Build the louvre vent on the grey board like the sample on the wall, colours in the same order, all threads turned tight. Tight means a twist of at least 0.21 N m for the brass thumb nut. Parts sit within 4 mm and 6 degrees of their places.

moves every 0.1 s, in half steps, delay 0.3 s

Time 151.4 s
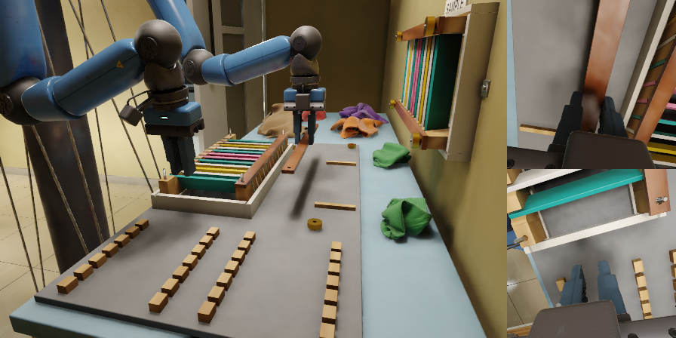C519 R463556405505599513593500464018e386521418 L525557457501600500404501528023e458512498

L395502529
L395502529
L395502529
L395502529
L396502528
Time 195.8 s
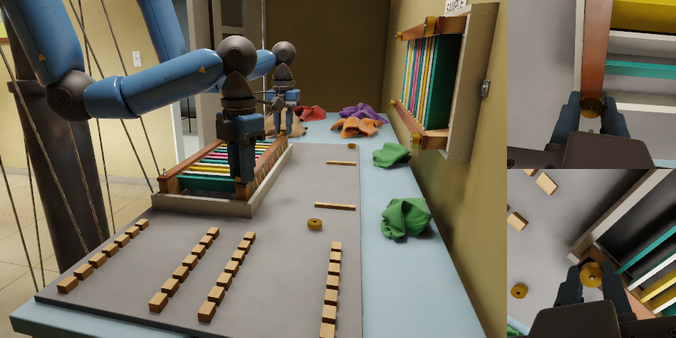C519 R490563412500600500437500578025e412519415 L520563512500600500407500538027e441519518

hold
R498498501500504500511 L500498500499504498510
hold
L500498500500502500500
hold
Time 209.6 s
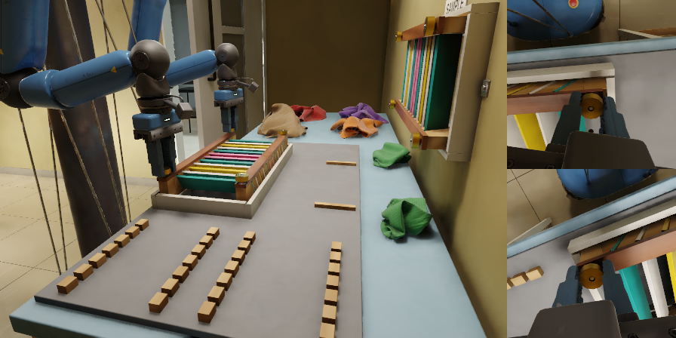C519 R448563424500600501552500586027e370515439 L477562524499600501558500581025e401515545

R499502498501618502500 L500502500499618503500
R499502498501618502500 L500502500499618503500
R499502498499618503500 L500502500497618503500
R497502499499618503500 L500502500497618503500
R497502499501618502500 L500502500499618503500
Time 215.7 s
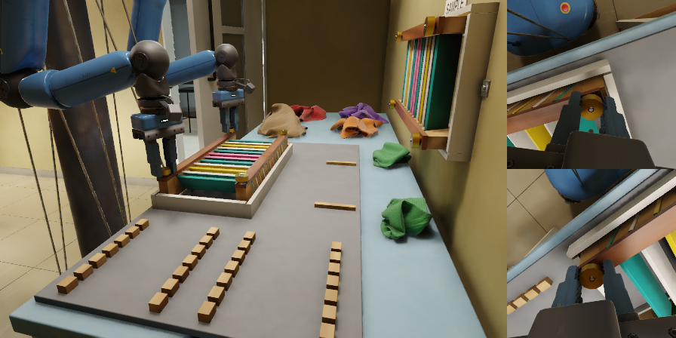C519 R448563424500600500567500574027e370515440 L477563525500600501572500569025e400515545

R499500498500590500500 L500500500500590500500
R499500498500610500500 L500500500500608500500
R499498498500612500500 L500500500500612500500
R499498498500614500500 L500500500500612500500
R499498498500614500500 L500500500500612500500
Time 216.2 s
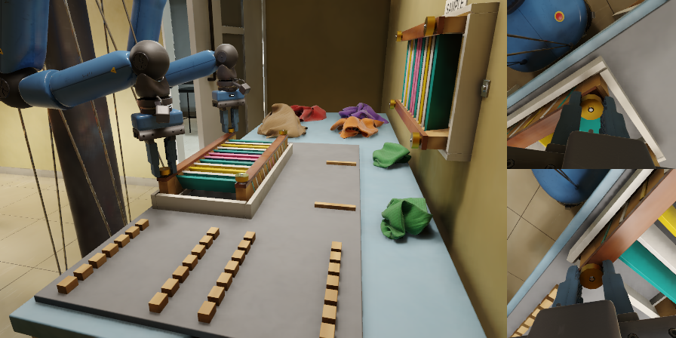C519 R448563424500600500588500547027e370515440 L477563525500600501592500540025e400515545

R499498498500614500500 L500500500500612500500
R499498498500614500500 L500498500500612500500
R497498499500614500500 L500498500500612500500
R497498499500614500500 L500498500501612502500
R497498499500614500500 L500498500501612502500
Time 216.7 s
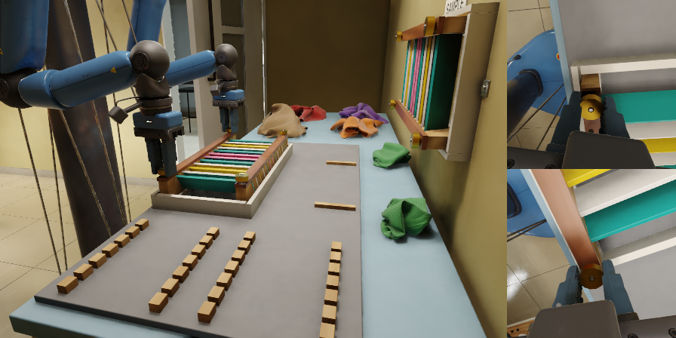C519 R448563424500600500584500445027e370515439 L477563525500600500579500439025e400515545

R497498499502612499500 L500498500500612500500
R497498499502612499500 L500498500500612500500
R498498501500614500500 L500498500500612500500
R498498501501614502500 L500498500500612500500
R498498501502614499500 L500498500500612500500
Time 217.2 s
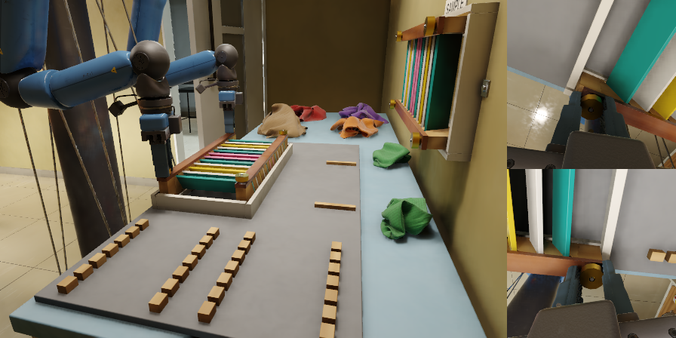C519 R448563424500600500493500400027e369515439 L477563525500600500485500401025e400515545

R498498501502614499500 L500498500500612500500
R498498501502612499500 L500498500500612500500
R498498501502612499500 L500498500500612500500
R498498501502612499500 L500498500500612500500
R498498501500612500500 L500498500500612500500
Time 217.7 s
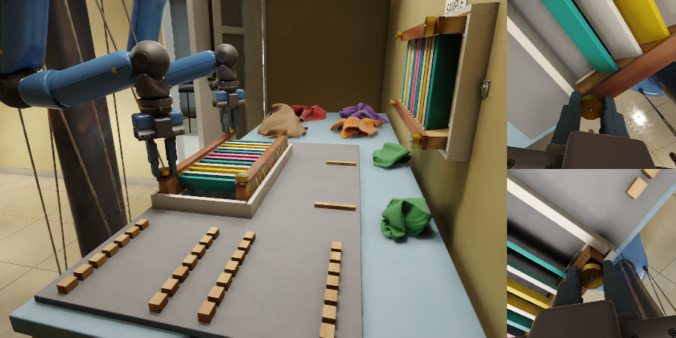C519 R448563424500600500409500459027e370515439 L477563525500600500406500466025e400515545

R500498500500612500500 L500498500500612500500
R500498500500612500500 L500498500500612500500
R500498500500612500500 L500498500500612500500
R500498500500612500500 L500498500500612500500
R500498500500604500510 L500498500500604500511
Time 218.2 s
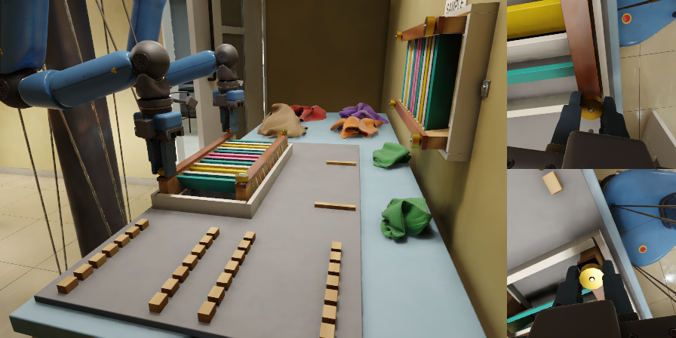C519 R448563424500600500420500561027e370515439 L477563525500600500425500566025e400515545

R500498500500564500509 L500498500500566500500
R500498500500522500500
hold
L498498501500500500500
hold
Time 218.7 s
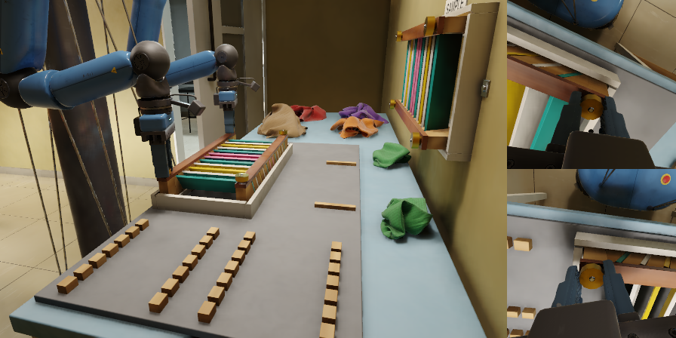C519 R448563424500600500499500600035e370515439 L477563525500600500507500600025e400515545

hold
L500500500
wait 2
R498498501500454500500 L500500500500452500500
R498498501500406500500 L500500500500406500500
R499500498500390500500 L500500500500392500500
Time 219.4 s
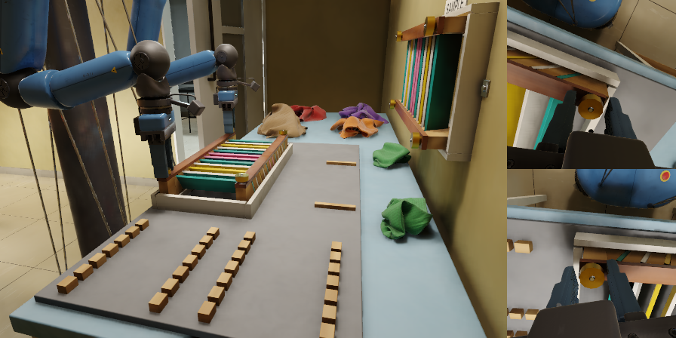C519 R448563424500600500501500600036e370515439 L477563525500600500508500600036e400515545

R500500500502390499500 L500500500500390500500
R500500500502390499500 L500498500500388500500
R500500500500390500500 L500498500500388500500
R500500500500390500500 L500500500500390500500
R500498500499388498500 L500500500500390500500
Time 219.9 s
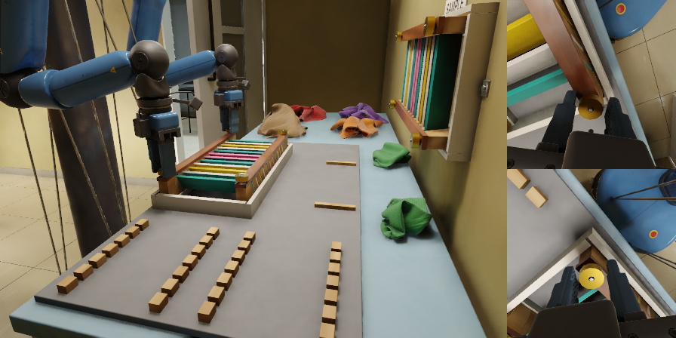C519 R447563424500600501424500565036e370515440 L477563525500600500428500570036e400515545

R500498500499388498500 L500500500500390500500
R500500500500390500500 L500500500500388500500
R500500500500390500500 L500500500500388500500
R500500500500390500500 L500498500500390500500
R500500500500388500500 L500498500500390500500
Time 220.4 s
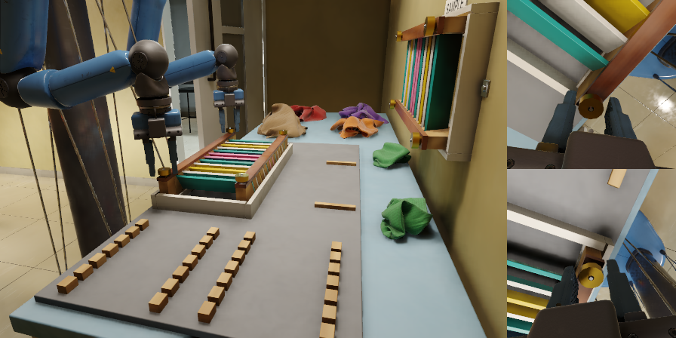C519 R447563424501600500406501465036e369515440 L477563525500600500404500472036e400515545

R500500500500388500500 L500500500500390500500
R500500500499390498500 L500500500500388500500
R500500500499390498500 L500500500500388500500
R500498500498390501500 L500500500500390500500
R500498500498390501500 L500500500500390500500
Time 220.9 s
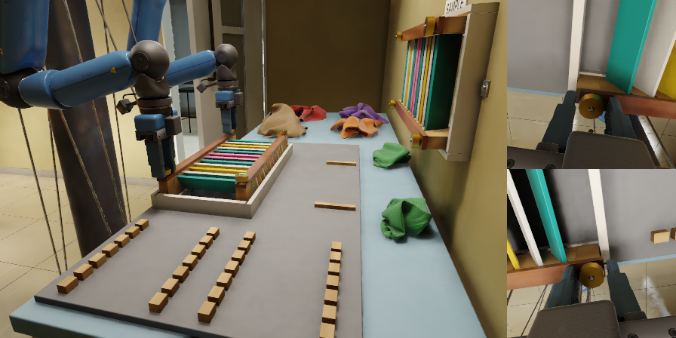C519 R447563424500600501474501403036e370515440 L477563525500600500467500406036e400515545

R500500500500388500500 L500500500500390500500
R500500500500388500500 L500500500500390500500
R500500500500390500500 L500498500500388500500
R500500500500390500500 L500498500500388500500
R500500500500390500500 L500500500500390500500
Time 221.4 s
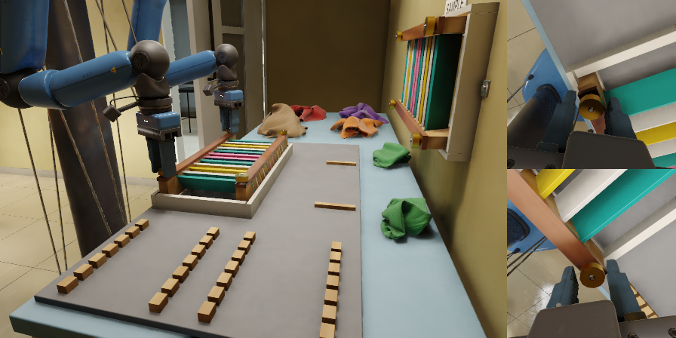C519 R447563424500600500571500430036e370515439 L477563525500600501566501425036e400515545

R500498500499388498500 L500500500500390500500
R500498500499388498500 L500500500502388499500
R500500500500398500464 L498500501502396499464
R500500500500436500500 L497500499499436498500
hold
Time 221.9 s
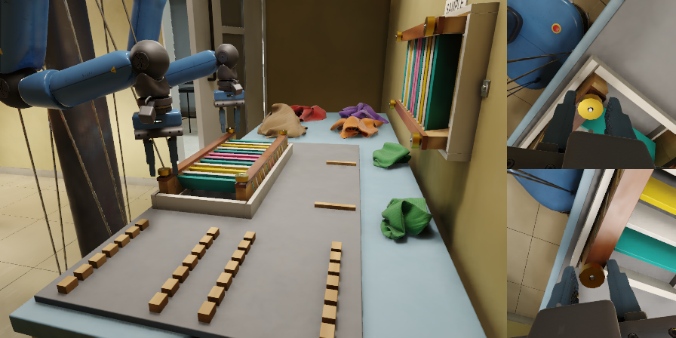C519 R447563424500600500593500538036e370515439 L477563525499600500595500531036e401515545

L500498500500498500500
hold
hold
R499500498500508500500 L500498500500508500500
R499500498500546500500 L500498500500548500500
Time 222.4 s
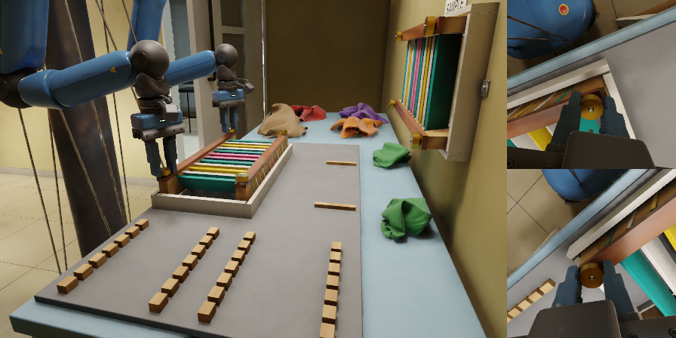C519 R448563424500600500571500570027e370515439 L477563525500600500576500565025e400515545

R499500498501588502500 L500498500500588500500
R499500498501608502500 L500498500501606502500
R499500498500612500500 L500498500501610502500
R499500498500612500500 L500498500500610500500
R497500499500612500500 L500498500501610502500
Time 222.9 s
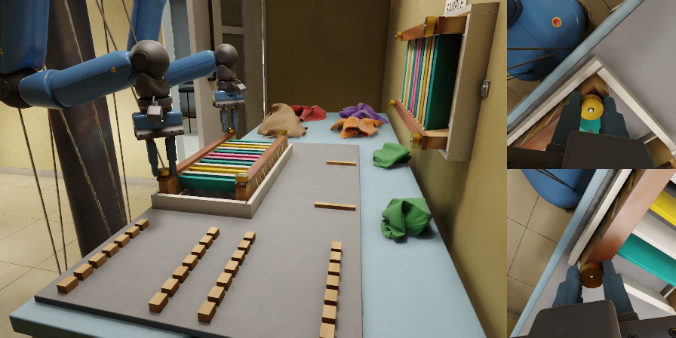C519 R448563424500600500595500532027e370515439 L477563525500600500597500525025e400515545

R497500499500612500500 L500498500501612502500
R497500499500612500500 L500498500501612502500
R497500499501612502500 L500498500501610502500
R497500499501612502500 L498498501501610502500
R497500499500612500500 L498498501501612502500
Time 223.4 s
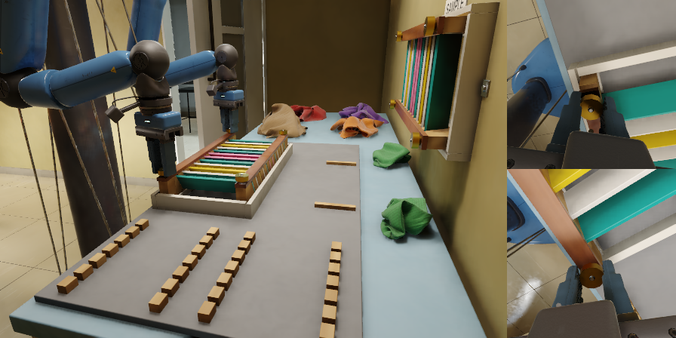C519 R448563424500600500575500434027e370515439 L477563525500600500569500428025e400515545

R497500499502612499500 L498498501501612502500
R497500499503612501500 L498498501501610502500
R497500499501612502500 L498498501501610502500
R497500499501612502500 L498498501500610500500
R497500499500612500500 L498498501500610500500
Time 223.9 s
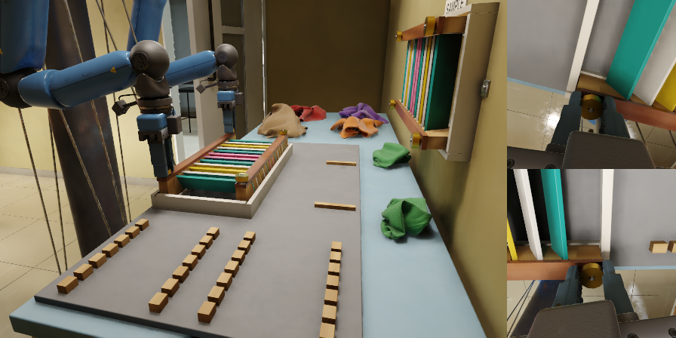C519 R448563424501600500489500401027e369515439 L477563524500600500482500402025e400515545

R498498501500612500500 L498498501500610500500
R498498501500612500500 L498498501500612500500
R498498501500610500500 L498498501500612500500
R498498501502610499500 L501498502500610500500
R498498501502612499500 L501498502500610500500
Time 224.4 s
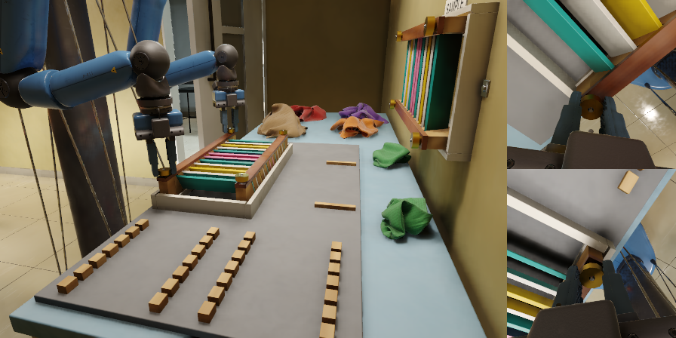C519 R448563424500600500404500471027e370515439 L477563524500600500403500477025e400515545

R498498501500612500500 L501498502500612500500
R498498501500610500500 L501498502500612500500
R498498501501610502500 L501498502500610500500
R498498501501612502500 L501498502500610500500
R498498501501604502510 L501498502500602500511
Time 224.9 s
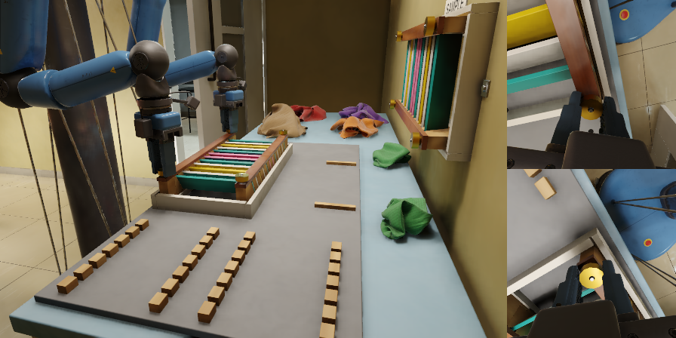C519 R448563424501600500428500569027e370515439 L477563524500600500432500574025e400515545

R500498500501564502509 L500498500500564500500
R500498500500522500500 L500498500500524500500
hold
hold
L500498500
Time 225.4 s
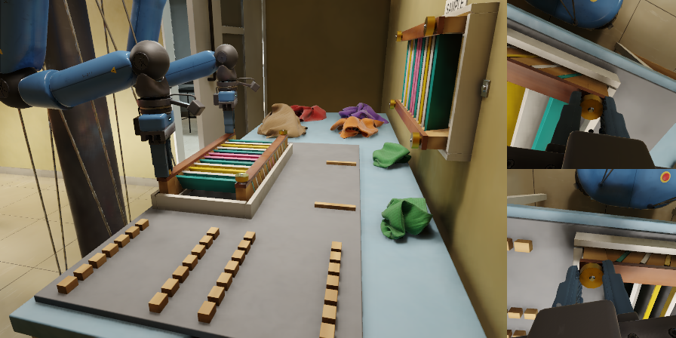C519 R448563424500600500500500600027e370515439 L477563525500600500507500600025e400515545

hold
hold
R500500500500452500500 L500500500500450500500
R498500501500404500500 L500500500500402500500
R498500501500388500500 L500500500500388500500
R500500500500386500500 L500498500500386500500
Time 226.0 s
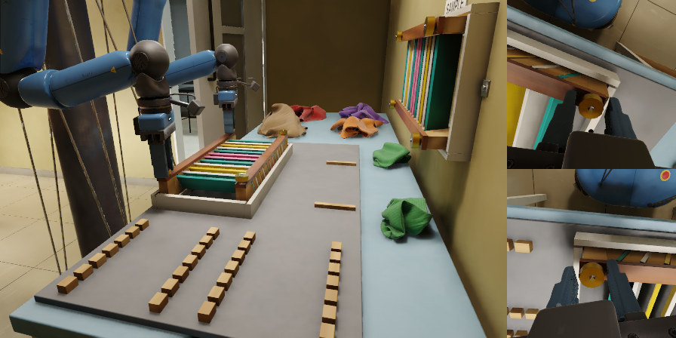C519 R448563424500600500495500600036e370515439 L477563525500600500502500600036e400515545

R500500500500386500500 L500498500500386500500
R500500500500386500500 L500500500500386500500
R500498500500386500500 L500500500500386500500
R500498500500386500500 L500500500500386500500
R500500500500386500500 L500500500500386500500
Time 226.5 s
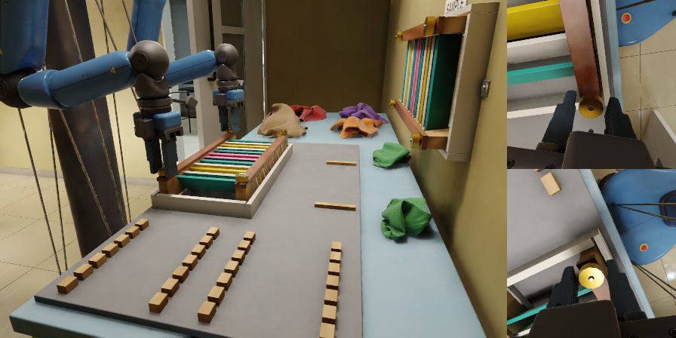C519 R447563424500600500410500544036e370515439 L477563525500600500413500549036e400515545

R500500500500384500500 L500500500500386500500
R500500500500384500500 L500500500500386500500
R499500498500386500500 L500498500500386500500
R499500498500386500500 L500498500500386500500
R500498500500386500500 L500500500500386500500
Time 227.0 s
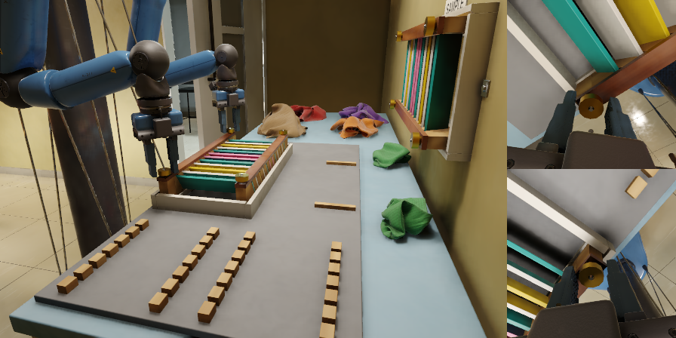C519 R447563424500600500420500440036e370515439 L477563525500600500416500446036e400515545

R500498500500386500500 L500500500500386500500
R500500500499386498500 L500500500500386500500
R500500500499386498500 L500500500500386500500
R500500500500394500464 L500500500500392500464
R500500500500434500500 L500498500500434500500
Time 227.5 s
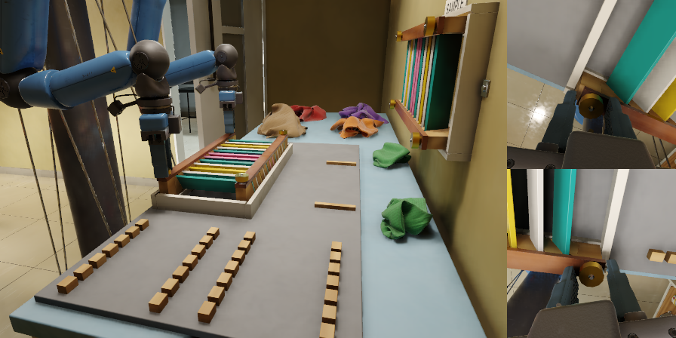C519 R447563424500600500516500401036e370515440 L477563525500600500509500400036e400515545

L500498500500478500500
L500500500
R500498500500500500500
hold
R500498500500508500500 L500500500500508500500
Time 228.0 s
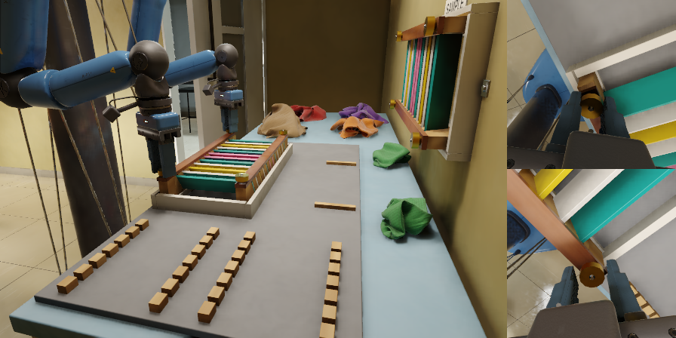C519 R447563424500600500570500429029e370515440 L477563525500600501566500424025e400515545

R500498500500546500500 L500500500500546500500
R500498500500586500500 L500500500500586500500
R500498500501604502500 L500500500500606500500
R500498500501608502500 L500500500500610500500
R500498500500608500500 L498500501500610500500
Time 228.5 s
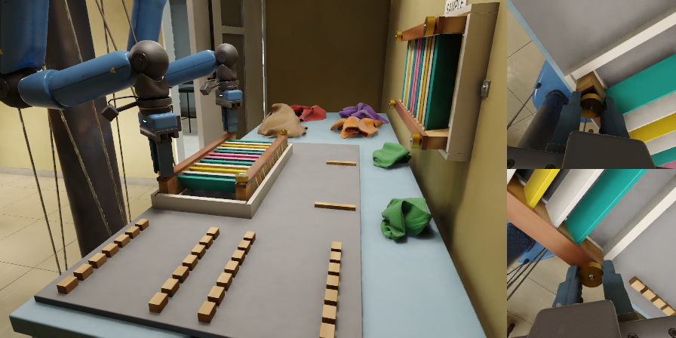C519 R447563424500600500551500414027e370515440 L477563525500600501545500411025e400515545

R500498500500608500500 L498500501500608500500
R500498500500608500500 L498500501501608502500
R499498498500608500500 L498500501501610502500
R499498498500608500500 L500500500501610502500
R499498498500608500500 L500500500501608502500
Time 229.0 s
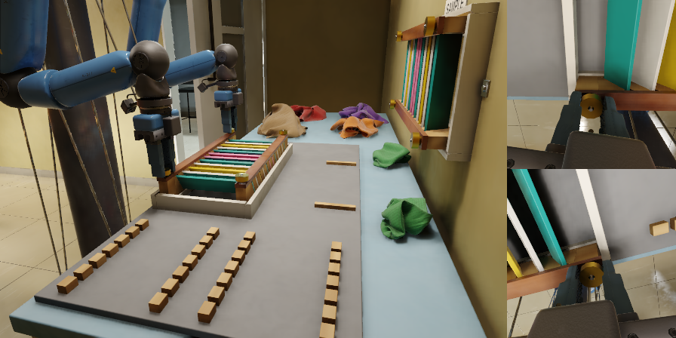C519 R447563424500600500453500412027e369515439 L477563524500600500447501415025e400515545

R499498498500608500500 L500500500500608500500
R499498498500608500500 L500500500500610500500
R499498498500608500500 L501500502500612500500
R499498498500602500500 L500500500500604500500
R498498501500564500500 L500500500500568500500
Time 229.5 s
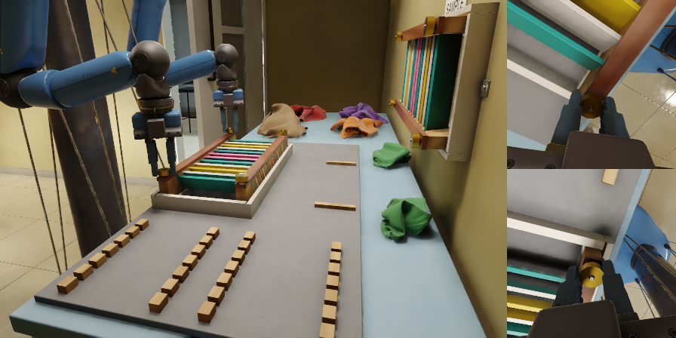C519 R448563424500600500400500494027e370515439 L477563524500600500400500502025e400515545

R500498500500522500500
hold
hold
R500498500500528500500
R500498500500548500500
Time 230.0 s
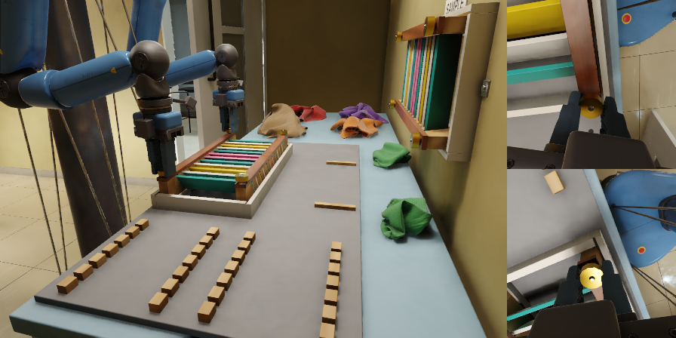C519 R447563424500600500413500549025e370515439 L477563525500600500418500558027e400515545

R500498500500536500500
R500498500500516500500
hold
hold
hold
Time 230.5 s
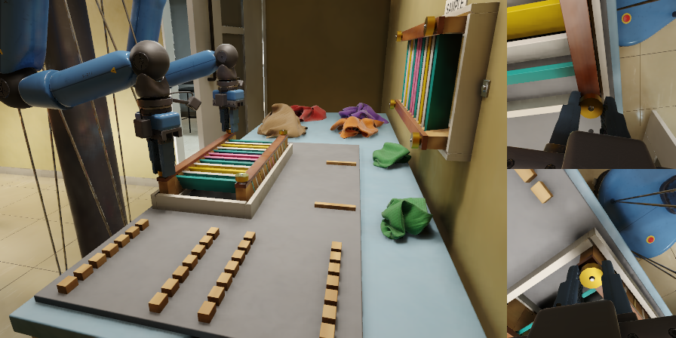C519 R447563424500600500425500567025e370515439 L477563525500600500418500558027e400515545

hold
hold
hold
R500496500500504500511 L500500500500502500510
hold
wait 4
